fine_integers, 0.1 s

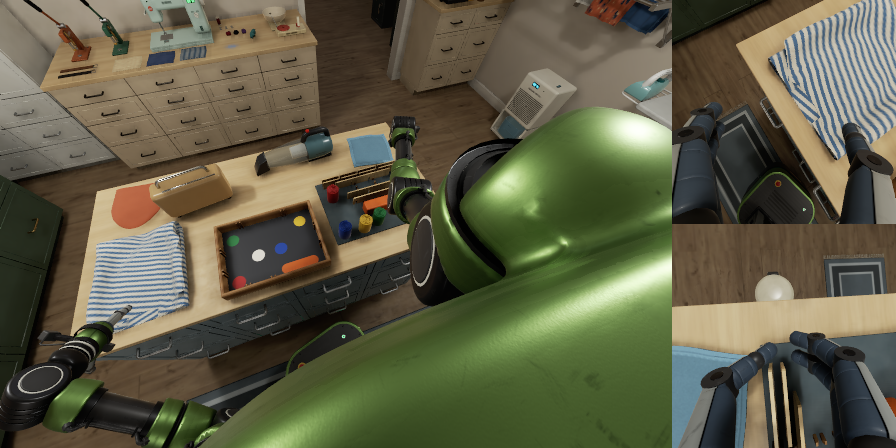R 564 -731 79, -21 -36 -91, -96 26 12, 14, tips 0 -16 145, 12 15 146, -12 15 146. L 466 433 157, 40 32 -86, 63 -77 1, 126, tips 0 75 145, 12 -74 147, -12 -74 147. Base. Head -34 60. Camera 91 -40 845, 41 -28 -87, -56 -83 0
56356,-73057,7863,16896,-21401,2201,1378,0,-1615,14524,1151,1474,14640,-1151,1474,14640,46640,43282,15711,-27096,-9702,-7399,12610,0,7517,14543,1152,-7409,14653,-1152,-7409,14653,0,0,0,-5945,10513

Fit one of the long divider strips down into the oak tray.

56353,-72966,7032,16894,-21400,2205,1434,0,-1566,14544,1151,1483,14600,-1152,1483,14600,46640,43284,15707,-27101,-9704,-7396,12610,0,7519,14542,1152,-7410,14652,-1151,-7410,14652,-14,8,1,-5934,10511
